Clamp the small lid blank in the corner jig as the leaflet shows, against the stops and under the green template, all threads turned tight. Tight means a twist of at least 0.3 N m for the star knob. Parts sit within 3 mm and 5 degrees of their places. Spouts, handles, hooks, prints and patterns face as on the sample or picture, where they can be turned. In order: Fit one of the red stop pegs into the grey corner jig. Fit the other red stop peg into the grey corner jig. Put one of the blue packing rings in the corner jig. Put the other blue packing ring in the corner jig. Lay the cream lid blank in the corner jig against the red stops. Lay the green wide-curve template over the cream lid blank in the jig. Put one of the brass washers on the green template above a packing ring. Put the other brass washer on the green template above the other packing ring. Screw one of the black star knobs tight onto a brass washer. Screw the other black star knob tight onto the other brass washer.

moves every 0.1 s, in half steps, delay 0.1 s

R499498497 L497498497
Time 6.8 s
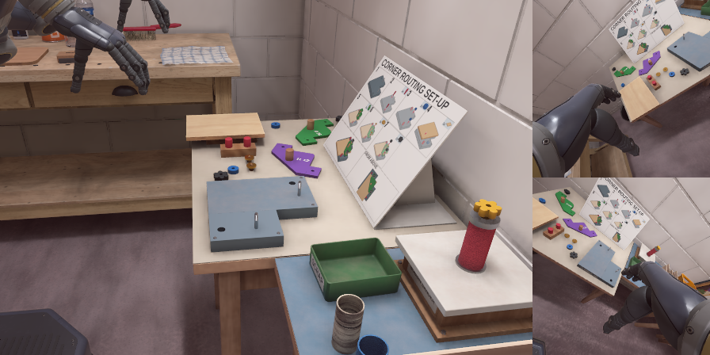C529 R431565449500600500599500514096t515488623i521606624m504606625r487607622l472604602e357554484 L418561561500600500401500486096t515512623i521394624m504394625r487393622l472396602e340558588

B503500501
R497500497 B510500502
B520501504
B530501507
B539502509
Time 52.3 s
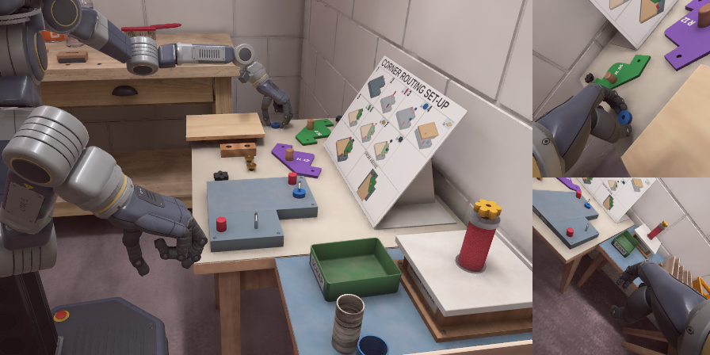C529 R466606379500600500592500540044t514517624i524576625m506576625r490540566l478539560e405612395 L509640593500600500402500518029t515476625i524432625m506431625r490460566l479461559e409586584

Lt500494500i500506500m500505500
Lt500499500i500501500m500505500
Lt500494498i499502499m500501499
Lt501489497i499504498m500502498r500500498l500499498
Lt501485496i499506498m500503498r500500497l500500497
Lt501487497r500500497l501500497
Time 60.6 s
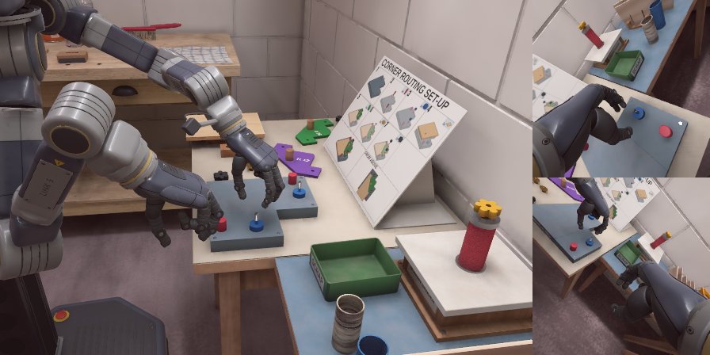C529 R472602393500600500590500543040t515520624i524574625m506575625r490540566l479539560e407612394 L496620450500600500409500541039t515481625i524426625m506427625r490460561l478459555e440581531

R534502598498494499500e514498499 L480486599500486500500r500500502l501502503e478520575
R534502598501494498500e520496497 L480488599500486500500r500500502l501501503e473520572
R535502596503494499500e531496502 L480490599502484501500r500500502e468520569
R535502596500494500500e540494507 L481490602502484501500r500500502l500500502e465518565
R534504598500494500500e546492508 L481490602502486501500r500500502l500500501e459518564
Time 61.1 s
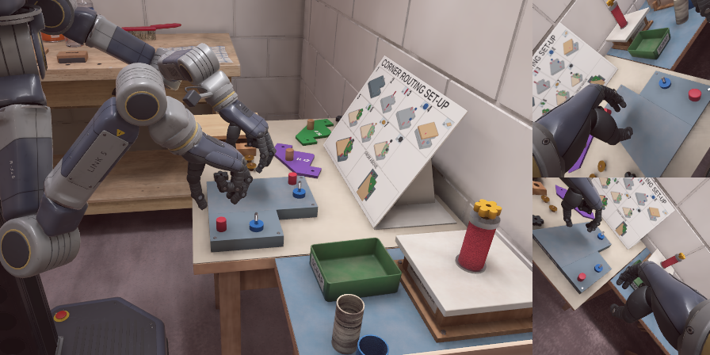C529 R482603420499600500587500549040t515520624i524574625m506575625r490540566l479539560e412611395 L491616477500600500404501527040t515481625i524426625m506426625r490460564l479461559e434586552

R534502598501494498500e549490507 L481490602502486501500r500500502e456516560
R535502596501494498500 L482490600500486500500e454514557
R535502596501494498500 L481488598499486502500e451512553
R535502596501496498500 L480488599501484503500e451510550
R535502596501496498500 L482488600502484501500e448510546
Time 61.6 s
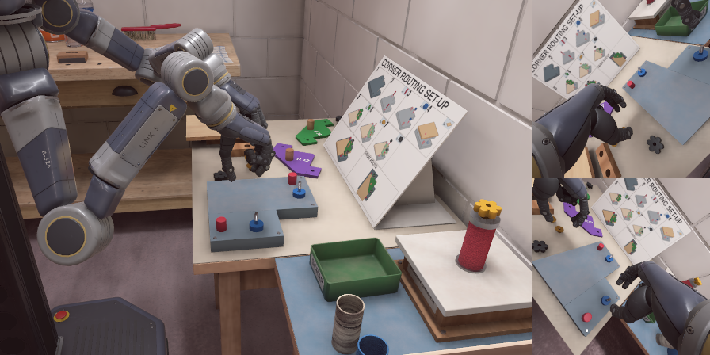C529 R492604447499600500584500554040t515520624i524574625m506575625r490540566l479539560e427607397 L487613505500600499401500513040t515481625i524426625m506426625r490460566l479461560e421590568

R534502598501494498500 L482490600500486500500e446510543
R535502596501494498500 L482488600500486500500e445508540
R535502596501494498500e557476549 L480488599500484500500e445504536
R536502594501494498500e552476555 L481488598502484501500
R534504593501494498500 L481490598502486501500
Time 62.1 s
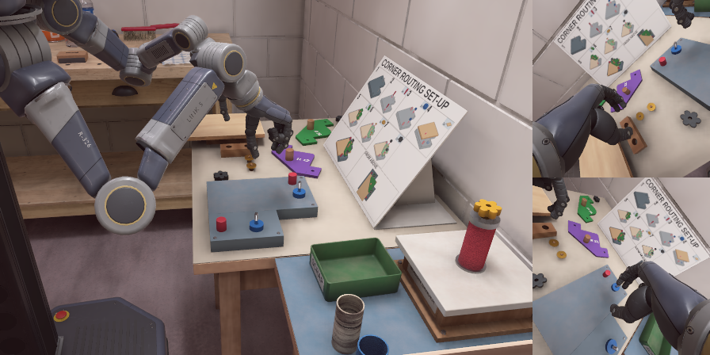C529 R503605474499600500581500558040t515520624i524574625m506575625r490540566l479539560e444601406 L482610533500600499400500498040t515481625i524426625m506426625r490460566l479461560e405593580

R532508585501494498500 L483490599500486500500
R523516561 L481488598500486500500
R512520532 L481488598502484501500e456496521
R504514509500500500500 L482490596502484501500e459492520
L483492590500486500500e463494513
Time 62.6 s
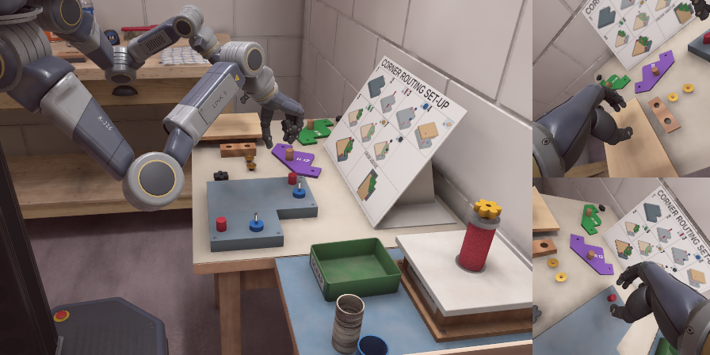C529 R509609492500600500579500561040t515520624i524574625m506575625r490540566l479539560e453596417 L478607561500600500401500484040t515481625i524426625m506426625r490460566l479461560e391594586

L488506562500490500500e472502505
L493518533
L498514512
hold
hold
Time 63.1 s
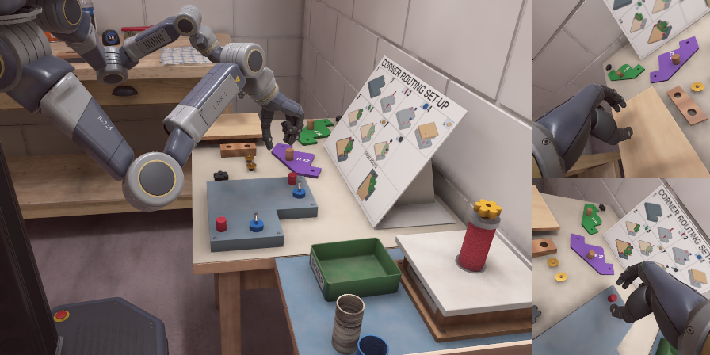C529 R509609492500600500579500561040t515520624i524574625m506575625r490540566l479539560e453596417 L476609573500600499402500478040t515481625i524426625m506426625r490460566l479461560e383594587

hold
hold
hold
R498500499 L498498496
L499498495
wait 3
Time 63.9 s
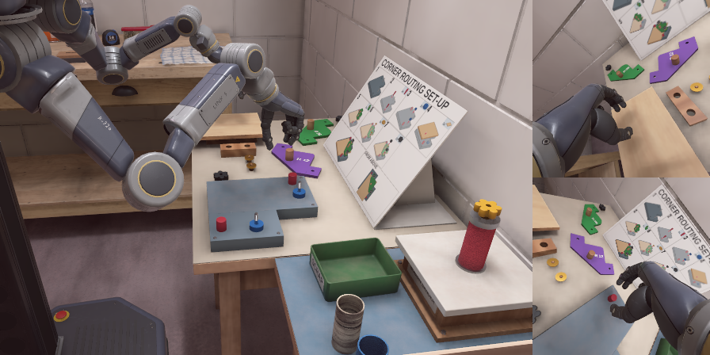C529 R509609492500600500579500561040t515520624i524574625m506575625r490540566l479539560e453596417 L476609572500600500402500478040t515481625i524426625m506426625r490460566l479461560e383594587

B498504503
B493515510
B487530520
B483541527
B481544529
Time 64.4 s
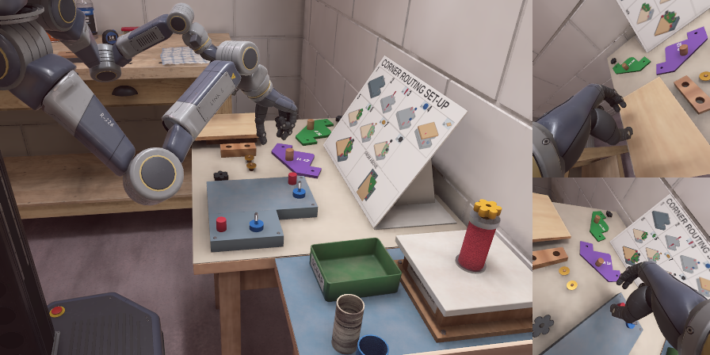C529 R506610500499600501577500563040t515520624i524574625m506575625r490540566l479539560e450596426 L469609579499600501403500475040t515481625i524426625m506426625r490460566l479461560e376594593

B483538526
B488526518
B496511507
hold
hold
